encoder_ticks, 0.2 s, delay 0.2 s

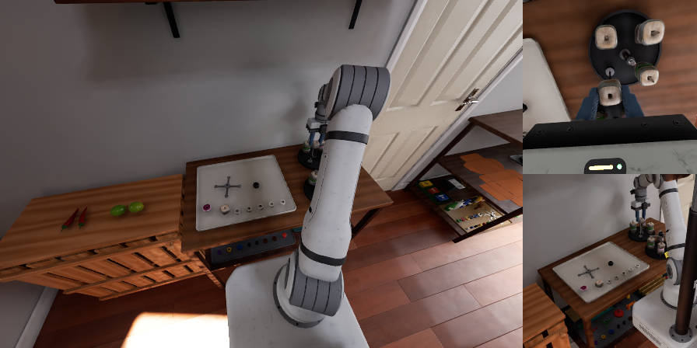R joints 26 34 85 0 62 -22, 596 -262 1011, 0 0 -100, -7 -100 0, 36. Torso joints 497. Base. Camera 1 133 1527, 65 -14 -74, -22 -98 0
2345,2433,3013,2049,2748,1793,36,497,0,0,2048

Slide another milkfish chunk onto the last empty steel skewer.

2345,2450,3031,2049,2714,1793,35,497,0,0,2048
